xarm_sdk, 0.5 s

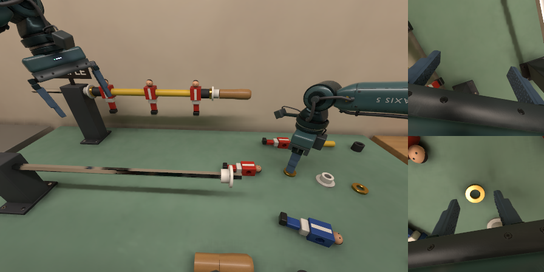R 491 -244 44, 0 1 -100, 81 -59 0, 57. L 500 350 219, 5 -21 -98, -80 58 -17, 110. Base. Head 4 33. Camera 118 6 373, 83 5 -55, 7 -100 0
right.set_servo_cartesian([490.7, -244.3, 43.7, -179.9, -0.3, 53.7])
right.set_gripper_position(439)
left.set_servo_cartesian([500.1, 350.2, 219.2, -170.2, -8.2, -127.2])
left.set_gripper_position(850)
base.move(0.0, 0.0, 0.0)
head.move(3.7, 33.2)

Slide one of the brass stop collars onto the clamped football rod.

right.set_servo_cartesian([488.2, -243.3, 20.3, -180.0, -0.4, 53.9])
head.move(3.7, 33.1)
